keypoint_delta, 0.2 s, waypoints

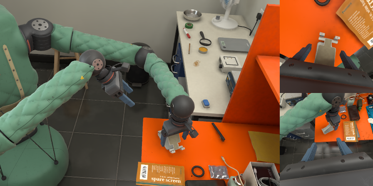R -2 672 735, 63 78 8, 12 0 -99, 66. L 192 883 702, -1 100 3, -92 0 -39, 95. Camera 945, 4 66 75, 100 -5 0

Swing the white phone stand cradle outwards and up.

R500500500 L501505498519500512478500495
